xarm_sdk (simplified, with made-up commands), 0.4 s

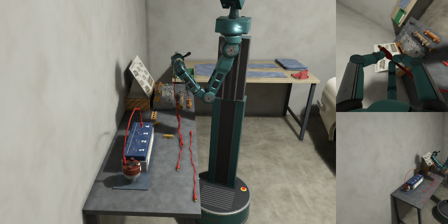R -23 -395 485, -84 -42 -35, 32 15 -94, 16, tips 0 -28 152, 9 5 150, -9 5 150. Base. Camera 1849 287 1069, -83 -33 -44, -37 93 -1
arm.set_servo_cartesian([-23.4, -395.0, 485.2, -110.7, 0.7, 116.3])
arm.set_gripper_position(91)
arm.move_thumb(0.0, -27.7, 151.9)
arm.move_index(8.9, 5.2, 150.2)
arm.move_middle(-9.2, 5.3, 150.1)
base.move(0.0, 0.0, 0.0)

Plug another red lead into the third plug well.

arm.set_servo_cartesian([78.3, -394.3, 537.4, -112.1, 0.4, 124.3])
arm.set_gripper_position(88)
arm.move_thumb(0.0, -29.7, 151.8)
arm.move_index(-8.1, -4.9, 138.3)
arm.move_middle(7.9, -4.7, 138.3)
base.move(0.2, 0.0, 0.0)
